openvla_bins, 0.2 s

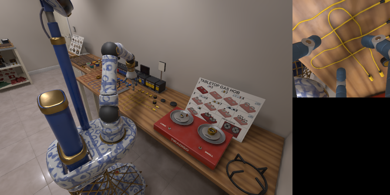R -121 -97 1225, 1 82 57, 97 12 -19, 71, tips 0 -44 146, 37 22 147, -38 22 147. Base. Camera 731, 1 -83 -56

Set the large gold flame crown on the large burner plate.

128 128 128 128 128 128 128 128 128 128 128 128 128 128 128 128 123 161 128
